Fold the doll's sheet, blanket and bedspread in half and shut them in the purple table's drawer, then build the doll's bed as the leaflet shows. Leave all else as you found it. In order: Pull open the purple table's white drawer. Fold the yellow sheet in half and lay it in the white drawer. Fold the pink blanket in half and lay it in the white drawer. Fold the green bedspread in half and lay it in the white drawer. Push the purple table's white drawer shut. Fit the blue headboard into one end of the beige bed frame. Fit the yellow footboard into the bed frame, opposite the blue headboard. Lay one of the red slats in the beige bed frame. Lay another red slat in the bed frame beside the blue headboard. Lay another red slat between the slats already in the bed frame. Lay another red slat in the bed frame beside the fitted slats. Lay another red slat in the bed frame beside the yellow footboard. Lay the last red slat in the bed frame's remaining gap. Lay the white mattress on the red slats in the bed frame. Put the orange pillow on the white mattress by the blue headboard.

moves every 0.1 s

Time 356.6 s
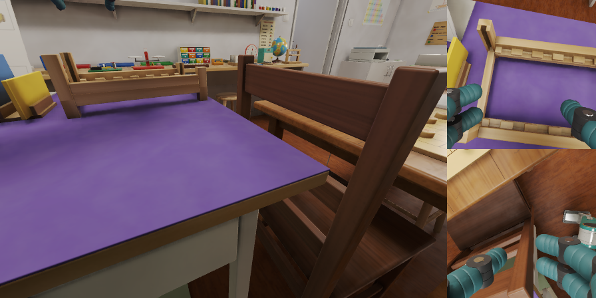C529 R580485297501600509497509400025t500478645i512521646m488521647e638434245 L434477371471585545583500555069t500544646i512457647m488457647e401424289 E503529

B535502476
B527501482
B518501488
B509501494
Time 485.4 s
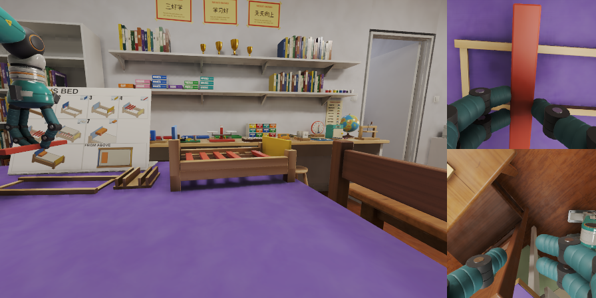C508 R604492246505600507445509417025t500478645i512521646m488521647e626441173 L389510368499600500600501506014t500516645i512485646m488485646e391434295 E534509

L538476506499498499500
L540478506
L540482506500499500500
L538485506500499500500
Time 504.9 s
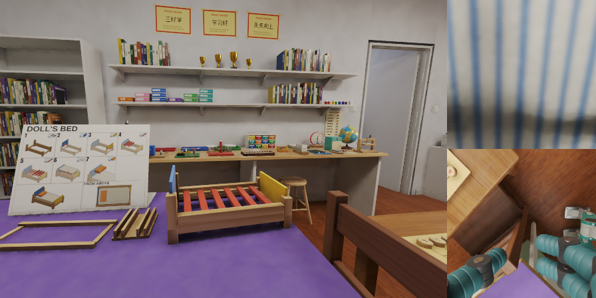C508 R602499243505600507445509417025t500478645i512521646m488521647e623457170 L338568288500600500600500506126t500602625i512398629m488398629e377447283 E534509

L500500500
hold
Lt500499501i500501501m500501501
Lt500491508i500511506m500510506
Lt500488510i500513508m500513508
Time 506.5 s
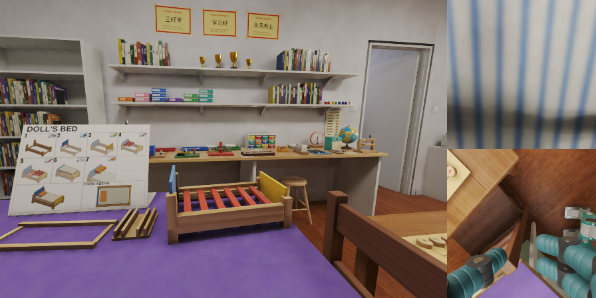C508 R602499243505600507445509417025t500478645i512521646m488521647e623457170 L338568288500600500600500506126t500589636i512412638m488412638e377446282 E534509

L500497501
L501493501
L501488502
L502486503
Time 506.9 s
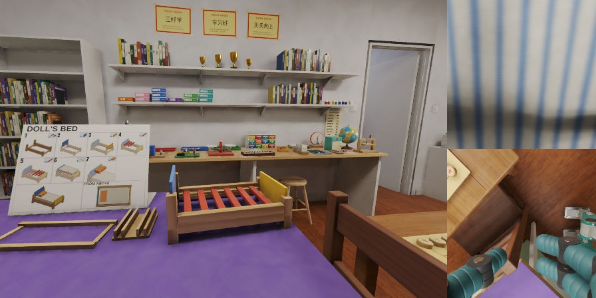C508 R602499243505600507445509417025t500478645i512521646m488521647e623457170 L338565289500600500600500506126t500589637i512412638m488412638e378444281 E534509

L503485505
L504486506500501500500
L504486507
L505487508500501500500
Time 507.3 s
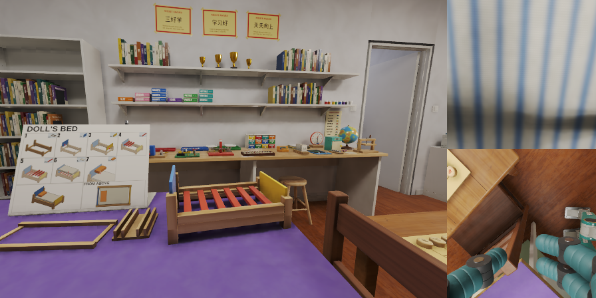C508 R602499243505600507445509417025t500478645i512521646m488521647e623457170 L339559291500600500600500506126t500589637i512412638m488412638e379438278 E534509

L505489507500502500500
L505492507
hold
L501499501
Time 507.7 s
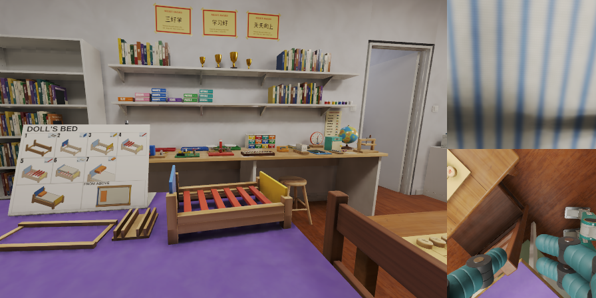C508 R602499243505600507445509417025t500478645i512521646m488521647e623457170 L341556294500600500600500504126t500589637i512412638m488412638e381435278 E534509

hold
hold
L501500502
L502499504500501500500
L504498508500502500500
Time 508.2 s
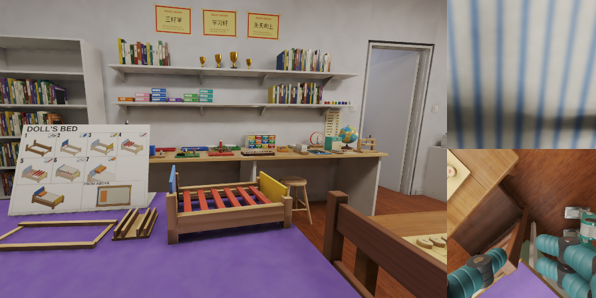C508 R602499243505600507445509417025t500478645i512521646m488521647e623457170 L342556295500600500600500503126t500589637i512412638m488412638e381435278 E534509

L506497512500502500500
L508497516500502500500
L511496520500503500500
L514494524500505500500
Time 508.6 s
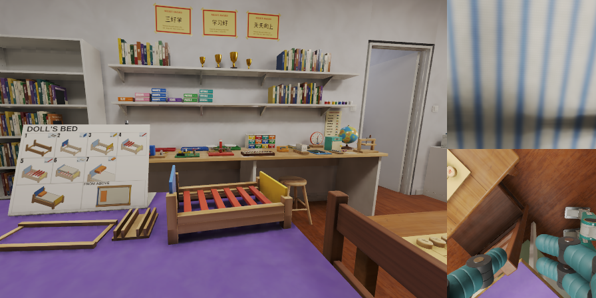C508 R602499243505600507445509417025t500478645i512521646m488521647e623457170 L345554301500600500600500500126t500589637i512412638m488412638e382434280 E534509

L516493527500506500500
L518491530500506500500
L520490531500507500500
L522490531500507500500
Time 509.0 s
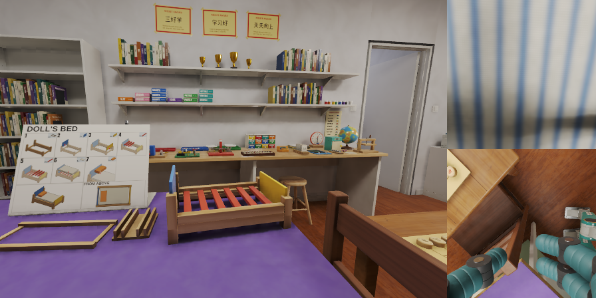C508 R602499243505600507445509417025t500478645i512521646m488521647e623457170 L353551314500600500600500490126t500589637i512412638m488412638e385432282 E534509

L523489530500508500500
L524488528500508499500
L525488527500509499500
L527487526500509500500
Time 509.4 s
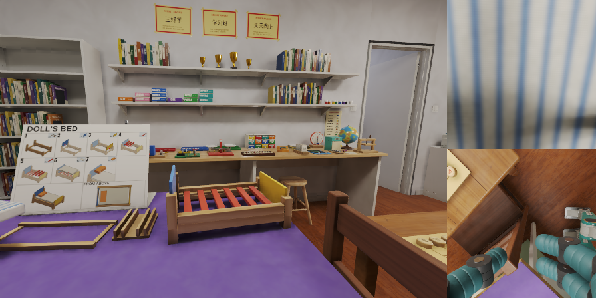C508 R602499243505600507445509417025t500478645i512521646m488521647e623457170 L363546326501600500598499478126t500589637i512412638m488412638e388431284 E534509

L527485524500510500500
L528483523500511500500
L529482523500511500500
L530481522500511500500
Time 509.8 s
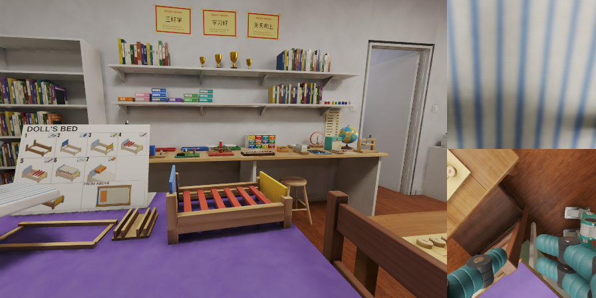C508 R602499243505600507445509417025t500478645i512521646m488521647e623457170 L375539337500600500593500463126t500589637i512412638m488412638e390428285 E534509

L531481521500512499500
L531482521500512499500
L532482521500512500500
L532484519500512500500e506500506
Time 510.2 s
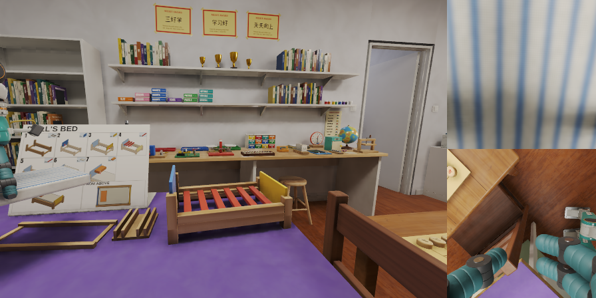C508 R602499243505600507445509417025t500478645i512521646m488521647e623457170 L388531346500600500585500447126t500589637i512413638m488412638e392427286 E534509

L533486519500511500500
L533488518500511500500
L534490518500511499500
L535493516500510499500
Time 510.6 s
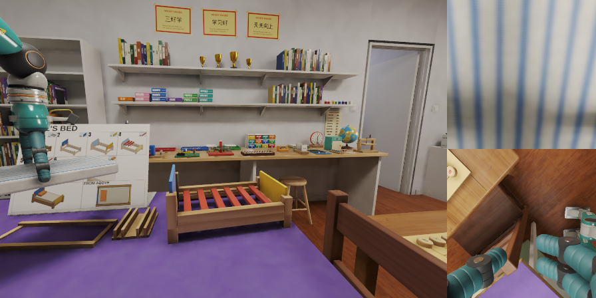C508 R602499243505600507445509417025t500478645i512521646m488521647e623457171 L403525354500600500575500434126t500589637i512412638m488412638e393429289 E534509

L536495516500510500500
L536495516500511500500
L537496514500511500500e486540517
L533496513500510499500e477564517
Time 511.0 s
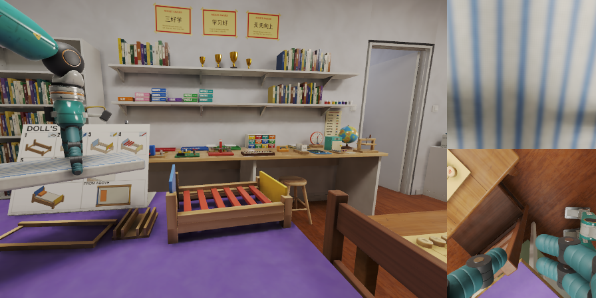C508 R602499243505600507445509417025t500478645i512521646m488521647e623457171 L418523360500600500563500423126t500589637i512413638m488412638e389441295 E534509

L528496512500508499500e482576519
L529496512501507500500e498567523
L533498512500508501500
L539496514500509500500
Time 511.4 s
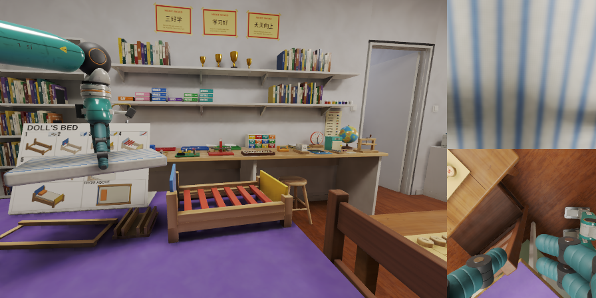C508 R602498243505600507445509417025t500478645i512521646m488521647e624457171 L431521366501600500554500416126t500589637i512413638m488412638e388468305 E534509

L540496514500510500500
L539499513500509500500
L539499513500508500500
L540499513500507500500i500519508m500516507e534506521
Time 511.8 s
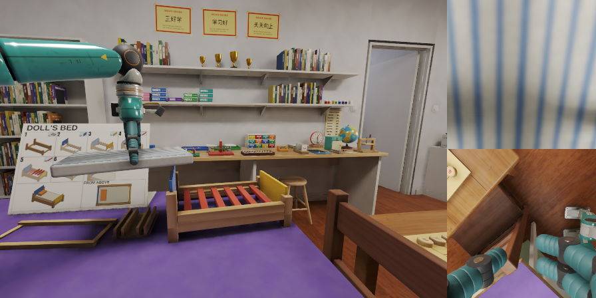C508 R602498243505600507445509417025t500478645i512521646m488521647e623457171 L448520372501600499542499409126t500589637i512413638m488412638e401478316 E534509

L540499513501507500500e533500518
L540499513501506500500e533496517
L540502513500506500500e536499516
L542500514500506500500
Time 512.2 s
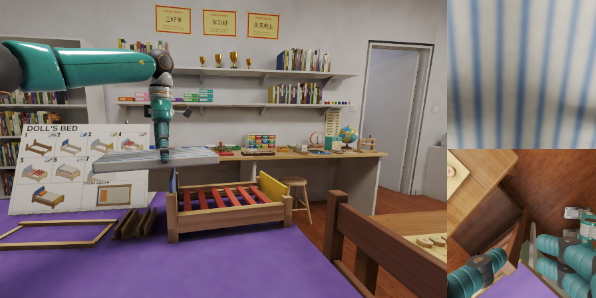C508 R602499243505600507445509417025t500478645i512521646m488521647e623457171 L465520377500600499533499406126t500589637i512413638m488412638e416478324 E534509

L543498513501505499500
L543502512500505500500
L542501513500505500500
L542500513501504500500
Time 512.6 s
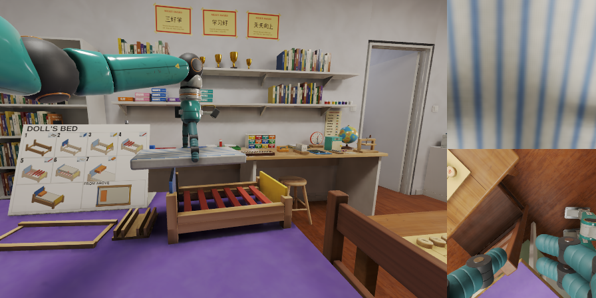C508 R602499243505600507445509417025t500478645i512521646m488521647e623457171 L484521383500600499526499403126t500589637i512413638m488412638e435478329 E534509

L540500512501503499500
L536501510501503499500
L532501509501502500500
L528504508500501500500
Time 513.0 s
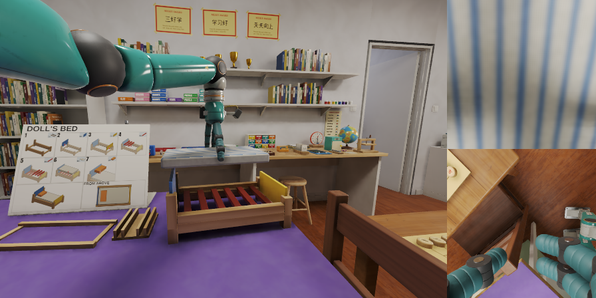C508 R602499243505600507445509417025t500478645i512521646m488521647e623457171 L499521388501600499522499402126t500589637i512413638m488412638e454475329 E534509

L523512507500501500500
L516520505
L508523504
L503521502
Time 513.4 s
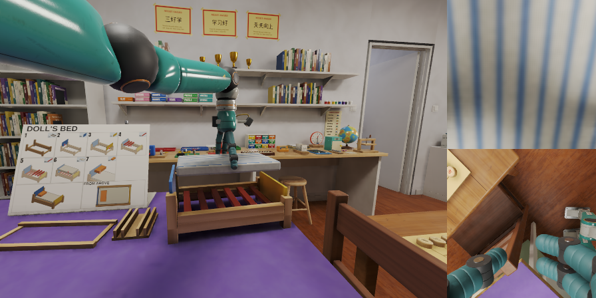C508 R602499243505600507445509417025t500478645i512521646m488521647e623457171 L507528390501600499521499402126t500589637i512413638m488412638e467475327 E534509

L500518500
L500514500
L499509500
L500505500
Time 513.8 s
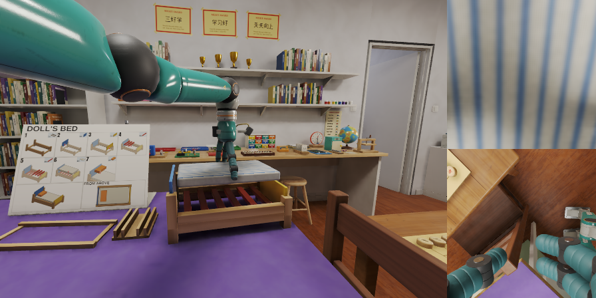C508 R602499243505600507445509417025t500478645i512521646m488521647e623457170 L507534390501600499521499402126t500589637i512413638m488412638e467478327 E534509

L500502500
hold
hold
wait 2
L500501500
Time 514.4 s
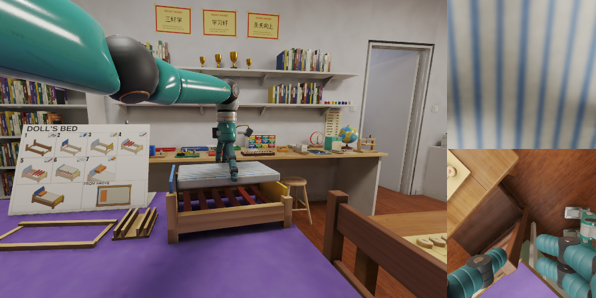C508 R602499243505600507445509417025t500478645i512521646m488521647e623457170 L507535390501600499521499402126t500589637i512413638m488412638e467479327 E534509

L500501501500499501500
L500502501
hold
hold
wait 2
